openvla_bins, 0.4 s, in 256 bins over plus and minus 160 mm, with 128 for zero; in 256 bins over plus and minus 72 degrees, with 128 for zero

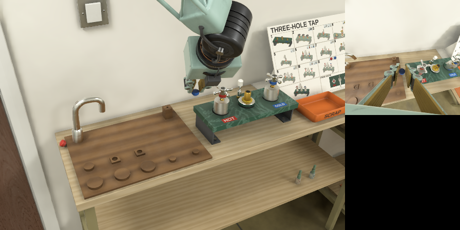R 69 -87 1009, -11 24 96, 99 -6 13, 22. Camera 720, 1 -82 -57

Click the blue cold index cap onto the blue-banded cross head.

191 107 156 128 148 142 16
